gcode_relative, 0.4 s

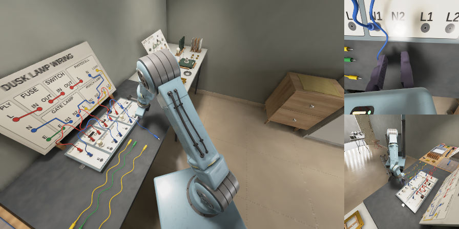R 568 228 81, 14 32 -94, 92 -39 0, 27. Base. Camera 14 165 677, 63 -17 -76, -26 -97 0

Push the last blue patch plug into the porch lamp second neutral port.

G91 G1 X-47.8 Y-25.2 Z-3.2 A-11.9 B4.9 C-10.4 S27.5
